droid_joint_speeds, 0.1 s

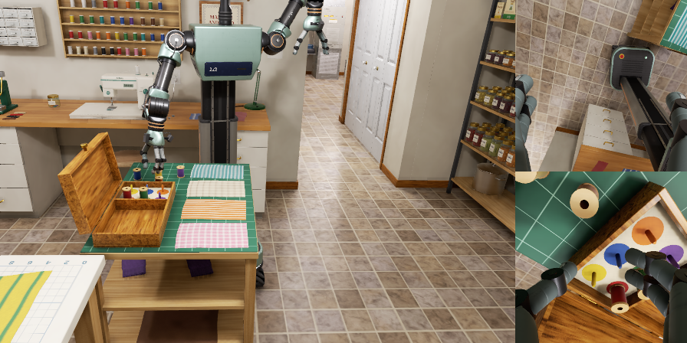R joints 18 22 94 10 -104 -35, 526 -404 967, 12 -20 -97, 84 54 0, 47, tips 0 -33 145, 12 31 147, -12 32 147. L joints 19 147 126 -32 79 -71, 314 326 1371, 0 0 -100, 0 -100 0, 126, tips 0 75 145, 12 -74 147, -12 -74 147. Torso joints 829. Base. Camera 2010 -467 1582, -87 29 -40, 30 95 3

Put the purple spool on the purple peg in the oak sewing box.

[-0.44, -0.13, 0.64, -0.04, -0.14, -0.25, 0.62, 0.000, 0.000, 0.000, 0.000, 0.000, 0.000, 0.000, 0.000, 0.000, 0.00, 0.00, 0.00, 0.00, 0.00, 0.00, 0.00, 0.000, 0.000, 0.000, 0.000, 0.000, 0.000, 0.000, 0.000, 0.000, 0.000, 0.000, 0.000, 0.00]
